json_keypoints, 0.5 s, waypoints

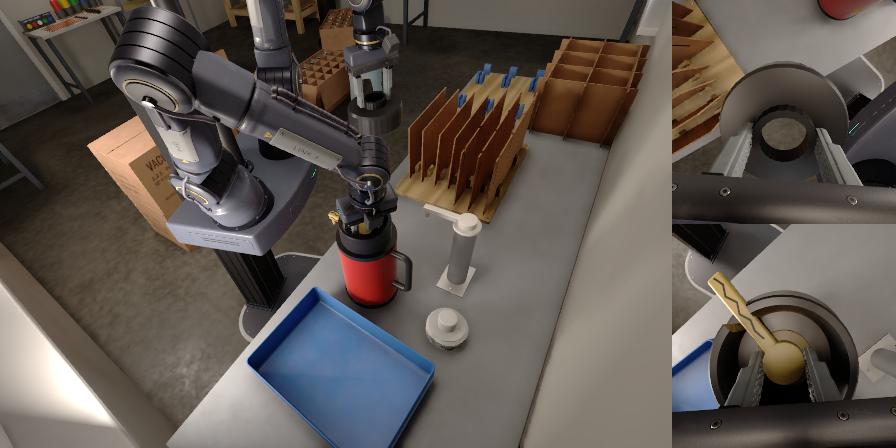R 393 -177 977, -15 21 -97, 82 57 0, 37. L 364 94 1138, 0 0 -100, -81 -58 0, 58. Base. Camera 548 -658 1536, -29 62 -72, 95 28 -14
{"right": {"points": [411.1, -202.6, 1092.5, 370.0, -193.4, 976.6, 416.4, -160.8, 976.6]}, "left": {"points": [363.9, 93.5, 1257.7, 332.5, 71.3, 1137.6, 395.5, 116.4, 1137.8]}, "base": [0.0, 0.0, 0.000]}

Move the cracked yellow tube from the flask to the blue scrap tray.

{"right": {"points": [410.7, -203.1, 1277.2, 373.7, -191.0, 1161.3, 412.1, -164.0, 1161.4]}, "left": {"points": [363.8, 93.4, 1258.0, 336.4, 74.0, 1137.9, 391.5, 113.4, 1138.1]}}
